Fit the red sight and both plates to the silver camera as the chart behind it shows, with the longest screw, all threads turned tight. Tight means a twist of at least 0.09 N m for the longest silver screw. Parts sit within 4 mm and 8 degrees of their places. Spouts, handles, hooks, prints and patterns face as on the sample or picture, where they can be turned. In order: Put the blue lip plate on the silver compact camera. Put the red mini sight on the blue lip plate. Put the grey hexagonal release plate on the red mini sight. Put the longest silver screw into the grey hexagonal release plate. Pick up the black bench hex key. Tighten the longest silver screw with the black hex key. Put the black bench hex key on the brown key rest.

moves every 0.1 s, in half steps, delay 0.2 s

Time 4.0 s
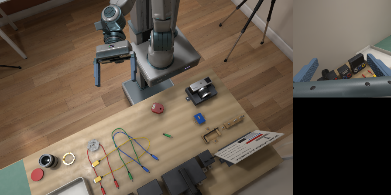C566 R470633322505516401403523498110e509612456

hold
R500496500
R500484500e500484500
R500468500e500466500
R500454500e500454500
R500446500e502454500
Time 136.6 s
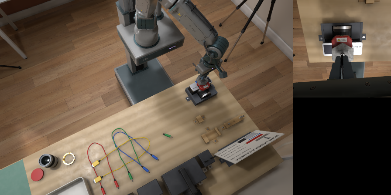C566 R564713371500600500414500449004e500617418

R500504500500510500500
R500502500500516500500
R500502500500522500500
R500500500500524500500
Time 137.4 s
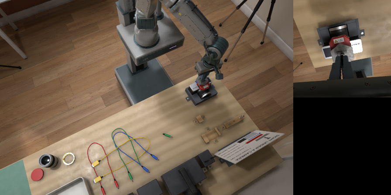C566 R564714371500600500404500472004e501617419

R500502498500524500500
R500502500500526500500
R500502500500526502500
R500500500500526502500
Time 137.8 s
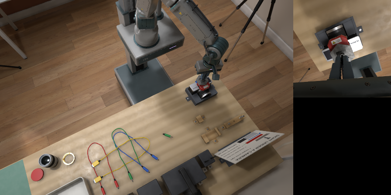C566 R564714370500600500401500487004e502616419

R500500498500526500500
R500500498500526498500
R500500500500524500500
R500500500500524502500
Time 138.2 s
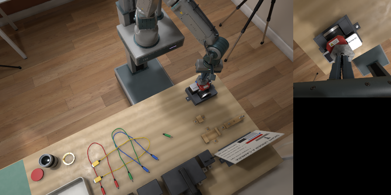C566 R564714370500600500400500506004e503616420

R500500498500526500500
R500500498500526500500
R500502500500526500500
R500502500500524500500
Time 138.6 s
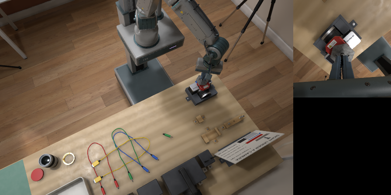C566 R564714370500600500403500526004e504616421

R500502498500524500500
R500502498500524500500
R500502498500518500500
R498504500500510500500
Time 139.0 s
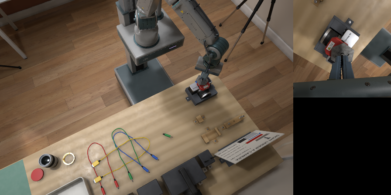C566 R564714370500600500409500540004e505616422

hold
hold
R500502498500524502500
R500502498500552502500
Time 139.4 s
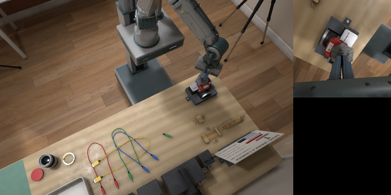C566 R564714371500600500411500546004e505616422

R500502498500582500500
R500502498502604500500
R497504496502616500500
R497504496502618502500
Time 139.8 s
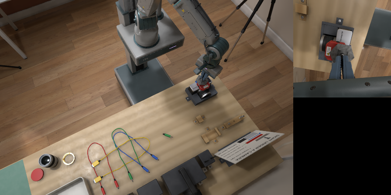C566 R564714370500600500438500579004e507615423

R498504498500618502500
R498504498500618502500
R498504498502618502500
R496504499502618502500
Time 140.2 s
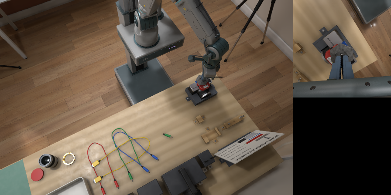C566 R564714370501600500516500599004e510615426

R496504499502618502500
R496504499500620502500
R496504499500620502500
R496504501502618502500
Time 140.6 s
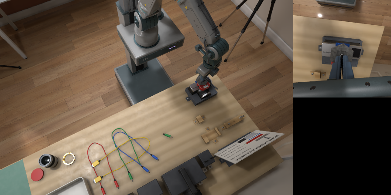C566 R564714370501600500584499554004e513614428

R496504501502618500500
R496504501502618502500
R496504501500618502500
R498504500500618502500
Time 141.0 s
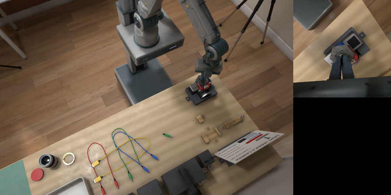C566 R564714370501600500596499473004e515614430

R498504500500618502500
R498504500502616502500
R498504500502604500500e505500503
R498504500500588500500
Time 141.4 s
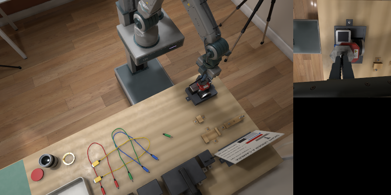C566 R564714370500600500545500411004e518614432

R498504500500566500500
R500504500500550502500
R500504500500540502500
R500504500500538502500
